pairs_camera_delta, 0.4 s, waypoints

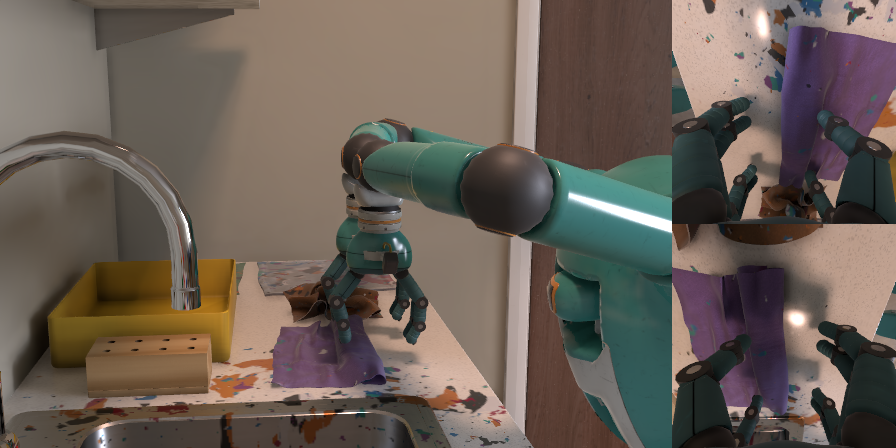R 47 131 1274, 1 98 18, 99 -3 11, 74, tips 0 -46 145, 12 45 146, -12 45 147. L 59 151 1167, 0 98 19, -99 2 -10, 75, tips 0 47 146, 12 -45 146, -12 -45 147. Base. Camera 412, -1 -98 -18

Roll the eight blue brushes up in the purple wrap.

R: position x=+6 y=+11 z=+3 rotation rx=+0.0 ry=+0.1 rz=-0.2 grip=+1 thumb thumb_x=+0 thumb_y=+0 thumb_z=+0 index index_x=+0 index_y=+0 index_z=+0 middle middle_x=+0 middle_y=+0 middle_z=+0 | L: position x=+5 y=+11 z=+2 rotation rx=+0.0 ry=+0.0 rz=-0.1 grip=+1 thumb thumb_x=+0 thumb_y=+1 thumb_z=+0 index index_x=+0 index_y=+0 index_z=+0 middle middle_x=+0 middle_y=+0 middle_z=+0 | base forward=+0 left=+0 turn_left=+0.0
